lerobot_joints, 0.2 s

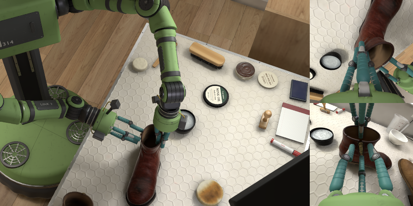R joints 85 -5 -115 84 -11 -41 -117, 540 254 923, 65 72 -24, 60 -29 74, 36. L joints -60 138 36 73 131 -55 34, 590 322 923, 19 -17 -97, 38 -90 23, 11. Torso joints 679. Camera 1231 -73 2370, -46 26 -85, 40 92 6
{"right_j1.pos": 84.8, "right_j2.pos": -4.8, "right_j3.pos": -115.4, "right_j4.pos": 83.9, "right_j5.pos": -10.6, "right_j6.pos": -41.5, "right_j7.pos": -117.2, "right_grip.pos": 35, "left_j1.pos": -60.0, "left_j2.pos": 138.3, "left_j3.pos": 35.8, "left_j4.pos": 73.4, "left_j5.pos": 130.9, "left_j6.pos": -55.1, "left_j7.pos": 34.0, "left_grip.pos": 10, "t1.pos": 679.2}

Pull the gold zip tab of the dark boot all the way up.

{"right_j1.pos": 84.8, "right_j2.pos": -4.4, "right_j3.pos": -115.5, "right_j4.pos": 84.6, "right_j5.pos": -10.8, "right_j6.pos": -41.8, "right_j7.pos": -117.2, "right_grip.pos": 35, "left_j1.pos": -59.6, "left_j2.pos": 138.3, "left_j3.pos": 35.6, "left_j4.pos": 74.1, "left_j5.pos": 130.5, "left_j6.pos": -54.3, "left_j7.pos": 34.5, "left_grip.pos": 36, "t1.pos": 679.1}
